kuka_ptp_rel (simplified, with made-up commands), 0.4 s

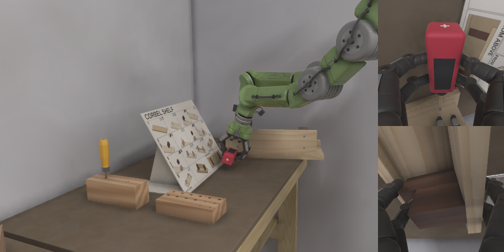R joints 11 29 12 51 152 99 47, 642 -303 90, 17 0 -98, -3 100 -1, 112, tips 18 -64 147, 18 64 147, -18 63 147, -18 -44 150. L joints -31 23 15 48 154 74 20, 604 -93 57, 37 -13 -92, 92 18 34, 34, tips 18 28 142, 18 -22 141, -18 -22 140, -18 28 143. Torso joints 828. Base. Camera 102 1188 420, 47 -87 -17, -88 -47 -4

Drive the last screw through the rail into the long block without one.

R: PTP_REL {A1 0.12, A2 0.11, A3 -0.09, A4 -0.12, A5 0.13, A6 -0.12, A7 -0.07}
R: GRIP(112.2)
R: SET_ring({ring_x 0.0, ring_y -16.5, ring_z -2.0})
L: PTP_REL {A1 0.58, A2 -1.50, A3 0.79, A4 1.37, A5 -0.05, A6 0.79, A7 -0.98}
L: GRIP(18.9)
